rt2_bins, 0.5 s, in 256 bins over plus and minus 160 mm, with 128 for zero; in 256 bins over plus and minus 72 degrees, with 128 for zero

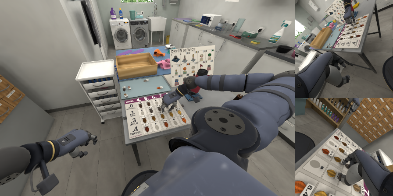R 301 -412 41, 4 4 -100, 48 87 5, 18, tips 15 24 123, 15 71 125, 7 43 74, -10 40 66, -22 39 60. L 372 31 111, 2 -5 -100, -31 95 -5, 18, tips 15 -23 124, 15 -70 125, 6 -44 75, -10 -40 66, -22 -39 59. Base. Head -43 46. Camera 106 -52 554, 51 -48 -72, -68 -73 0

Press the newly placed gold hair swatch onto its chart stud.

0 128 128 135 128 128 128 203 128 128 129 128 128 128 128 128 128 128 128 128 128 128 128 128 128 128 128 128 128 207 128 128 128 128 128 128 128 128 128 128 128 128 128 128 128 128 128 128 128 128
